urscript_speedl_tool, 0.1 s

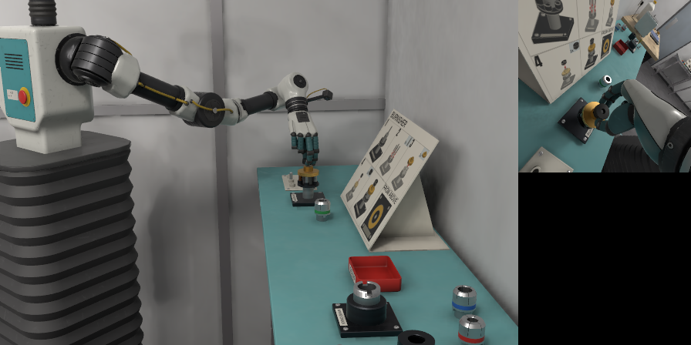R 134 450 1762, 0 100 1, 22 1 -98, 31, tips 15 24 125, 23 70 126, 6 70 126, -10 40 66, -21 39 59. Base. Camera 578, 0 27 96, 100 2 0

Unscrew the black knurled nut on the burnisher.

speedl(in_tool([0.000, 0.000, 0.000, 0.05, 0.07, -0.42]), a=5)
rq_move(219)
set_thumb([0.011, 0.077, -0.020])
set_index([0.000, -0.021, -0.010])
set_middle([0.000, -0.010, -0.009])
set_ring([0.001, 0.001, -0.011])
set_little([-0.003, -0.001, -0.010])
set_base([0.000, 0.000, 0.00])
